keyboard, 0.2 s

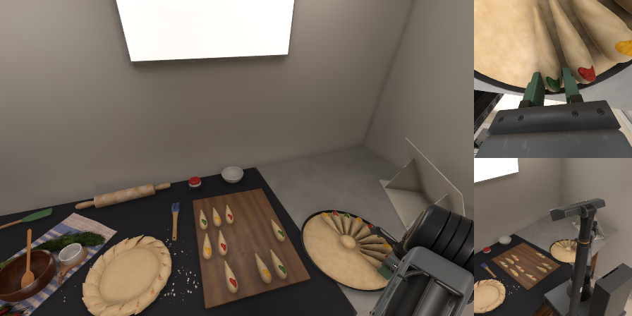R 516 715 406, -9 99 11, 79 1 61, 34. Base. Camera 739, 0 54 84, 100 0 0

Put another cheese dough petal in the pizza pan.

> r3 z9
